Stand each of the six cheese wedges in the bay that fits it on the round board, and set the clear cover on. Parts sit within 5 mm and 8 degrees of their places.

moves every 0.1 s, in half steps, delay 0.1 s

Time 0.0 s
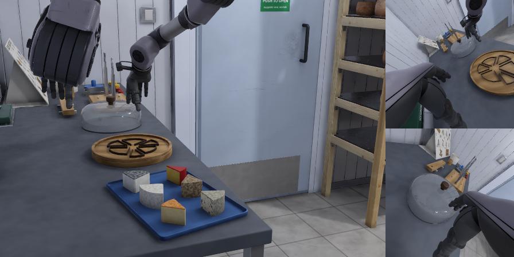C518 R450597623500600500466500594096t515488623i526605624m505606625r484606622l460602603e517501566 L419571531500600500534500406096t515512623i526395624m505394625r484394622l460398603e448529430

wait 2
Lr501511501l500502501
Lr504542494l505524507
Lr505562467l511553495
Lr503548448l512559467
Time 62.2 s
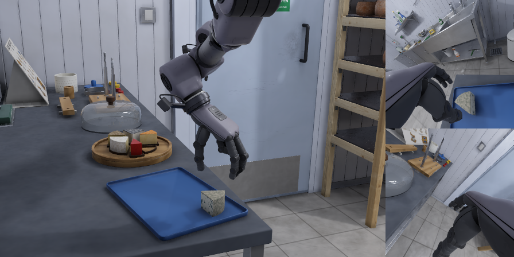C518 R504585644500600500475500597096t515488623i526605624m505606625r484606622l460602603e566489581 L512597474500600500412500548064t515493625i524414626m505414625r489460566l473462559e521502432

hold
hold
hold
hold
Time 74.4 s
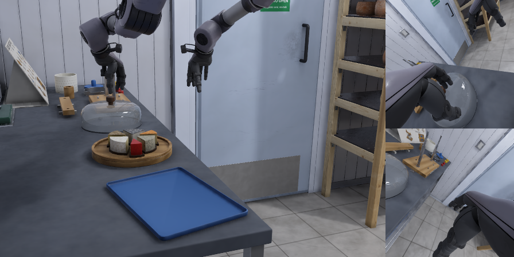C518 R501585655500600500475500597096t515488623i526605624m505606625r484606622l460602603e561489595 L431582630500600500473500404054t515488625i524419626m505419625r489460566l473462560e465516544

B550505501
B537504500
B521502500
hold
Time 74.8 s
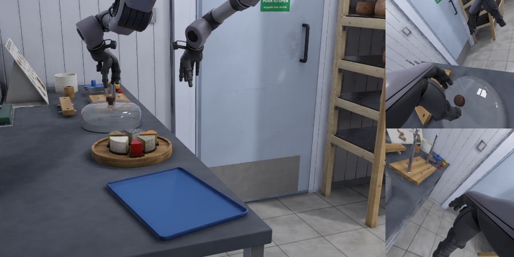C518 R494585673500600500475500597096t515488623i526605624m505606625r484606622l460602603e555489610 L425582648500600500473500404054t515488625i524419626m505419625r489460566l473462560e459516560

hold
hold
hold
hold
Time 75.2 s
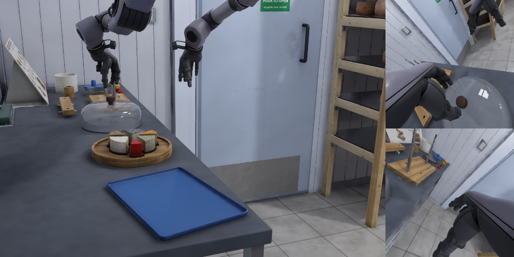C518 R494585673500600500475500597096t515488623i526605624m505606625r484606622l460602603e556489610 L425582648500600500473500404054t515488625i524419626m505419625r489460566l473462560e459516559

hold
L500506500t500498500i500502500m500502500
L500514500t500495500r500500499l500500499
L500536500t500499500i500501500m500501500l500501500
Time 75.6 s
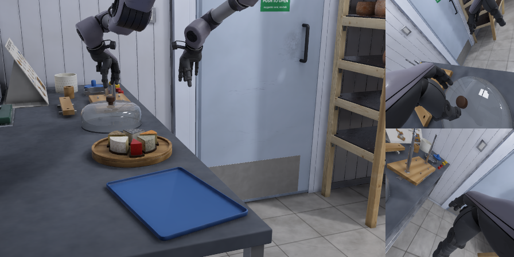C518 R494585673500600500475500597096t515488623i526605624m505606625r484606622l460602603e555489610 L425583648500600500473500404052t515487625i524420626m505420625r489460566l473462560e459516560

L498554502t500500499m500501500
L498562500t500501500
L500556500t500498500i500502500m500502500
L500538500m500501500l500499500
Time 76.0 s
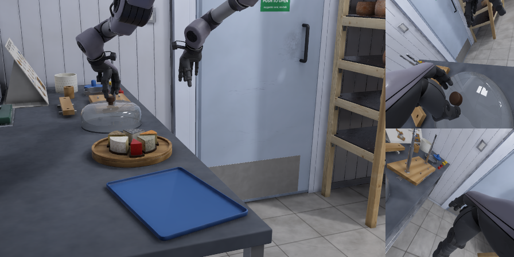C518 R494585673500600500475500597096t515488623i526605624m505606625r484606622l460602603e555489610 L425594648500600500473500404050t515485624i523421626m505421625r489460566l473463560e459512567

L502518500t501490499i500505499m500504499r500500499l500499498
L500504500t500499500i500501500m500501500r500500501l500499500
hold
Lt500501500i500501500m500501500l500500501
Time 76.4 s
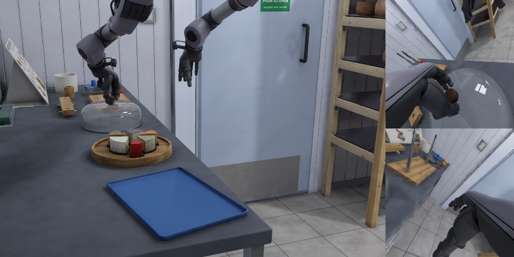C518 R494585673500600500475500597096t515488623i526605624m505606625r484606622l460602603e555489610 L425597648500600500473500404044t515482624i523423625m505423625r489460566l473462560e459511569

Lt500496500i500505500m500505500
hold
Lt500496500i500505500m500504500
Lt500496500i500505500m500504500
Li500505500m500504500
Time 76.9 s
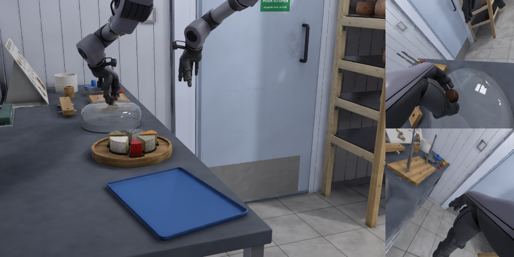C518 R494585673500600500475500597096t515488623i526605624m505606625r484606622l460602603e555489610 L425597648500600500473500404034t515478624i523429625m505429625r489460566l473462560e460511569

Lt500501500i500505500m500504500
Li500505500m500504500
Li500505500m500504500
Li500501500m500504500
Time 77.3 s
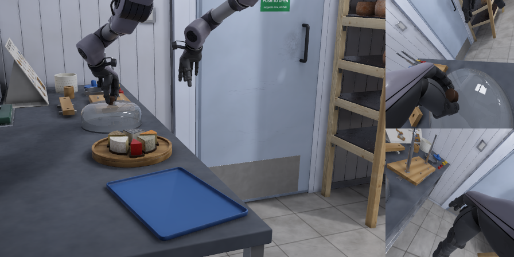C518 R494585673500600500475500597096t515488623i526605624m505606625r484606622l460602603e555489610 L425597648500600500473500404028t515479624i522436626m505435625r489460566l473462560e460511569

Lm500504500
Lt500499500i500502500m500499500
Lt501489498i499507498m500504498r500500498l500500499
Lt501482496i499510497m500507497r500500497l500500497
Lt501481495i499510497m500508497r500500497
Lt502480495i499511497m500508497r500500497l500500498
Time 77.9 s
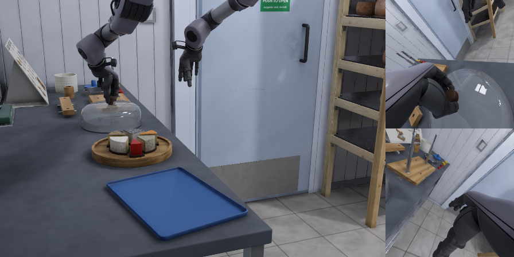C518 R494585673500600500475500597096t515488623i526605624m505606625r484606622l460602603e555489610 L425597648500600500473500404024t515476624i522437625m505437625r489460564l473462557e460511569

Lr500500497l500500498
Lt502481495r500500497l500500498
Lr500500497l500500498
L500498500
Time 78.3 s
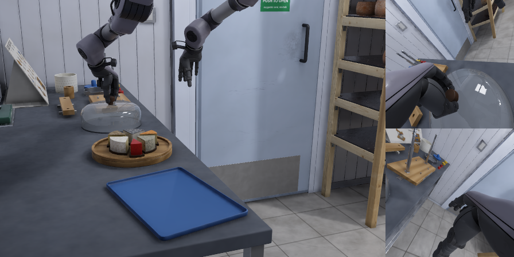C518 R494585673500600500475500597096t515488623i526605624m505606625r484606622l460602603e555489610 L425597648500600500473500404024t515476624i522437626m505437625r489459560l473462555e459511569

L500488502r500499497l500499498
L500474500
L500444496t502480495i499511496m500509497r500499498l500499498
L505420485500502500500t502481495m500508497r500499499l500499498
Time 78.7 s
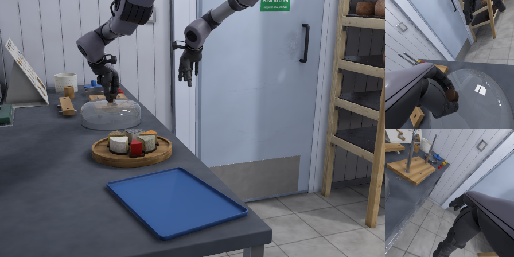C518 R494585673500600500475500597096t515488623i526605624m505606625r484606622l460602603e555489610 L425591648500600500473500404024t515476624i522437626m505437625r488458557l473461553e460514564

L514422460500506500500t503478494i499512496m500509496r500499499
L525440433500508500500t503475492i499513495m500510495r500499499l500499499
L536468406500512500500t503473491i499515495m500511495
L542488397500514498500
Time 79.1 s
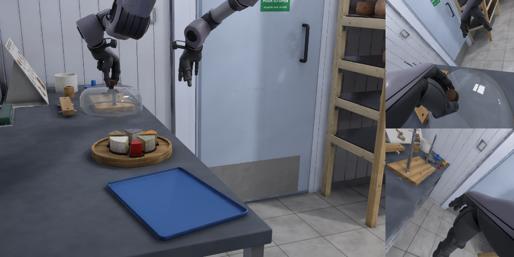C518 R494585673500600500475500597096t515488623i526605624m505606625r484606622l460602603e555489610 L430579635499600500468500405023t515476624i522437625m505437625r488457556l472460551e459522543

L543498389500516498500
L543500389500516498500
L543500387500516498500
L543500389500514498500
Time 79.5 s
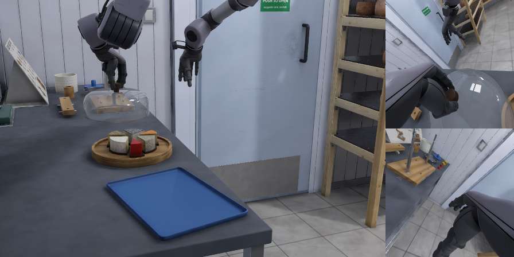C518 R494585673500600500475500597096t515488623i526605624m505606625r484606622l460602603e555489610 L437578615499600500459500409023t515475624i522437626m505437625r488457556l472460551e457524523

L543500389500514498500
L543500389500514500500
L541500389500514500500
L541500393500514498500
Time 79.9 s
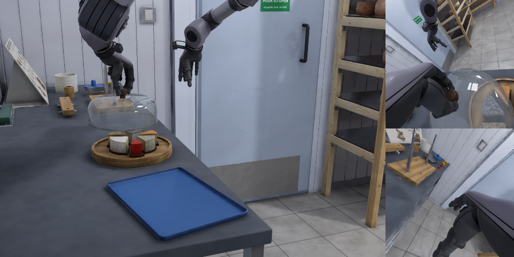C518 R494585673500600500475500597096t515488623i526605624m505606625r484606622l460602603e555489610 L447579589499600500449500414023t515475624i522437626m505437625r488457556l472460551e451513492

L536500406500514498500
L531500416498512498500
L522500441500508500500
L513498467500504500500
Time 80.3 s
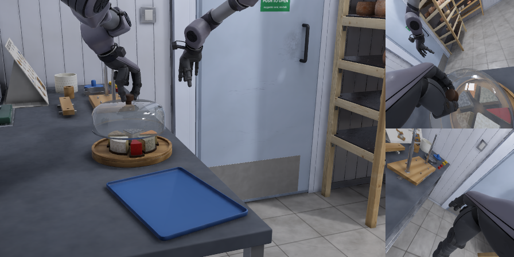C518 R494585673500600500475500597096t515488623i526605624m505606625r484606622l460602603e555489610 L454579572500600500442500418023t515475624i522437626m505437625r488457556l472460551e446500479

L506498483
L501498494
L500500498
hold
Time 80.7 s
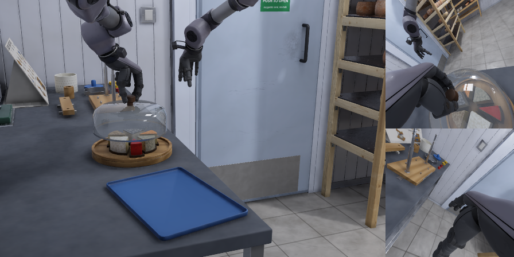C518 R494585673500600500475500597096t515488623i526605624m505606625r484606622l460602603e555489610 L454579570500600500442500419023t515475624i522437626m505437625r488457556l472460551e445498478

hold
hold
L502510498504502496500
L503520494509502493500
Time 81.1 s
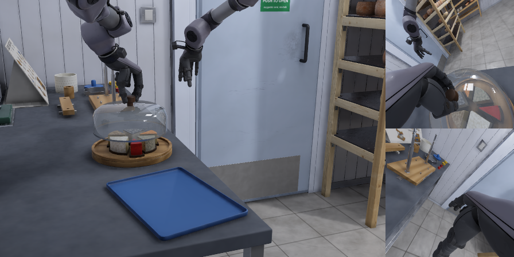C518 R494585673500600500475500597096t515488623i526605624m505606625r484606622l460602603e555489610 L455579570501600501442501419023t515475624i522437626m505437625r488457556l472460551e445498478

L499526492513500491500
L495528490513500491500
L493524495511500493500
L493520495510500495500
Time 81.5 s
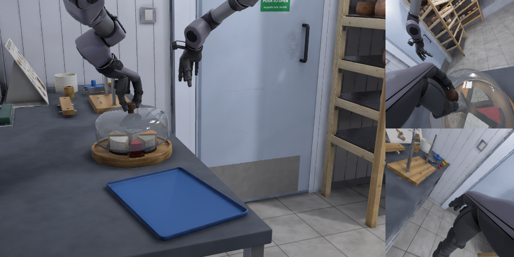C518 R494585673500600500475500597096t515488623i526605624m505606625r484606622l460602603e555489610 L454585569507599510442512420023t515475624i522437626m505437625r488457556l472460551e445498477

L493514493
L491510491502500498500
L493506489498500500500
L493504489496500502500
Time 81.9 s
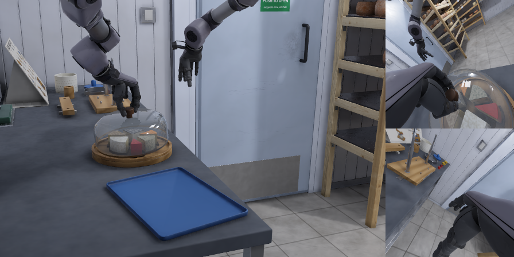C518 R494585673500600500475500597096t515488623i526605624m505606625r484606622l460602603e555489610 L453588567508599512442514420023t515475624i522437626m505437625r488457556l472460551e444498478

L498508496492500505500
L505512506489500507500
L509516513487500509500
L512518515485500512500
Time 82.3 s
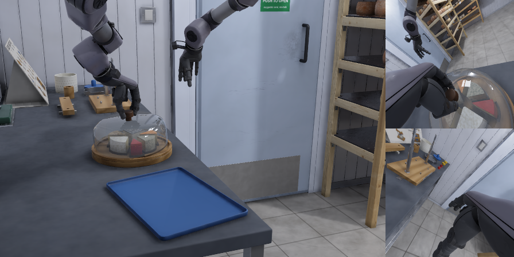C518 R494585673500600500475500597096t515488623i526605624m505606625r484606622l460602603e555489610 L454590568504600505442507419023t515475624i522437626m505437625r488457556l472460551e450503478

L510514515489500509500
L509508513
L503502508498500502500
hold
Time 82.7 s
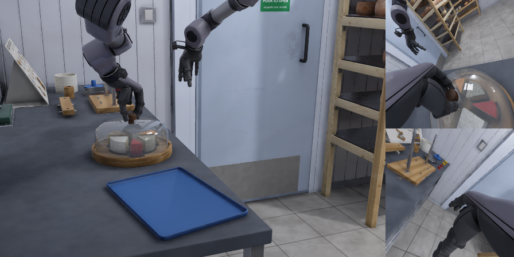C518 R494585673500600500475500597096t515488623i526605624m505606625r484606622l460602603e555489610 L455592570500600500441500419023t515475624i522437625m505437625r488457556l472460551e457510481

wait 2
L502502500t503480495i499512496m500508497
Lt501493499i500504499m500503499
Lt500501500i500499500m500499500
L500502500
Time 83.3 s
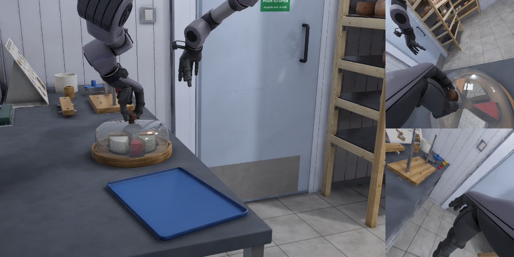C518 R494585673500600500475500597096t515488623i526605624m505606625r484606622l460602603e555489610 L455592570500600500441500419027t515478624i522436626m505436625r488457556l472460551e457510481

Li500499500m500499500
Lt500500499i500499500m500499500
Lt500502500i500497500m500497500
Lt500506500i501491500m500491500r500501503l500501502
Lt500507500i501490499m500490500r500501505l500501504
Lt500503500r500501505l500501504
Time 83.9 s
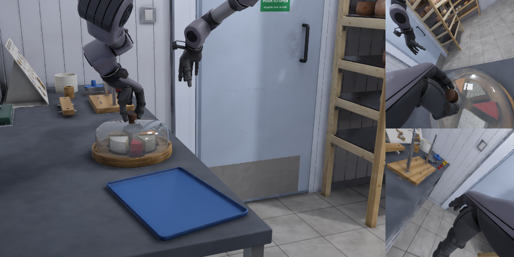C518 R494585673500600500475500597096t515488623i526605624m505606625r484606622l460602603e555489610 L455593570500600500441500419037t515482624i523429626m505429625r488458557l472460552e457510481

Lt500499500i500497500r500501505l500501505
Lr500501505
L500498500r500501504l500501503
L500488500i500501500l500501502
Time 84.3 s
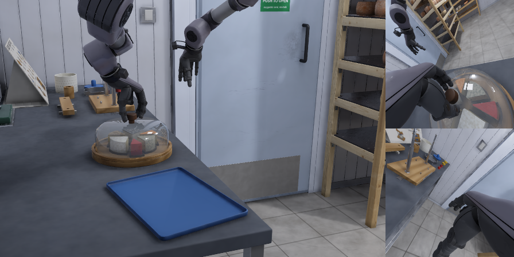C518 R494585673500600500475500597096t515488623i526605624m505606625r484606622l460602603e555489610 L455593570500600500441500419043t515482624i523424625m505424625r489459564l473462558e457510481

L500474500t500502500i500498500m500498500
L498444498t500506500i501494500m500494500r500500501
L498416498t500509500i501491500m500491500
L498404498t500511500i501490500m500490500
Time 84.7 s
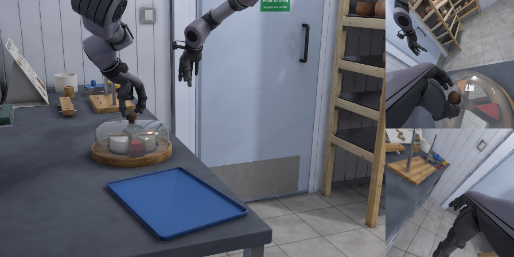C518 R494585673500600500475500597096t515488623i526605624m505606625r484606622l460602603e555489610 L455584570499600500441500419050t515486624i523420625m505420625r489460566l473462559e448501478

L500412500i501492500m500492500
L502438500t500505500
L502464502
L502488502
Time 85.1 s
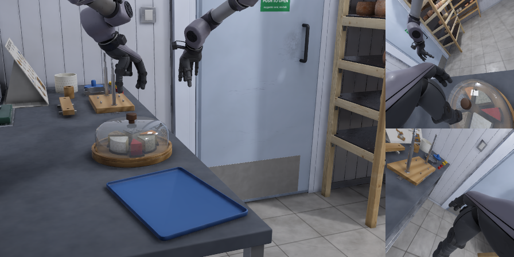C518 R494585673500600500475500597096t515488623i526605624m505606625r484606622l460602603e555489610 L455569570499600500441499419069t515495624i524411625m505411625r489460566l473462559e432484479

L500496500
hold
hold
hold
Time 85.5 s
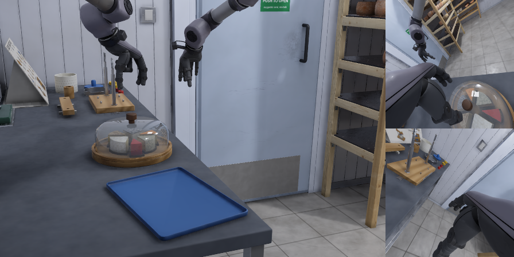C518 R494585673500600500475500597096t515488623i526605624m505606625r484606622l460602603e555489610 L455567570500600500441500419070t515496624i524411625m505411625r489460566l473462559e431483479

hold
hold
hold
hold
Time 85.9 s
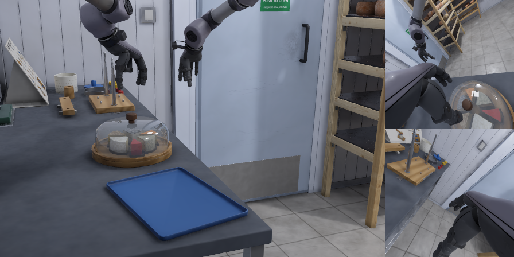C518 R494585673500600500475500597096t515488623i526605624m505606625r484606622l460602603e555489610 L455568570500600500441500419070t515496624i524411625m505411625r489460566l473462559e431483479

hold
hold
hold
hold
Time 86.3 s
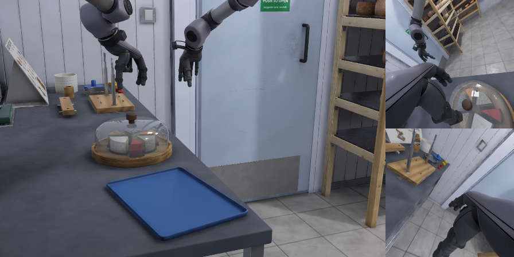C518 R494585673500600500475500597096t515488623i526605624m505606625r484606622l460602603e555489610 L455568570500600500441500419070t515496624i524411625m505411625r489460566l473462559e431483479

done
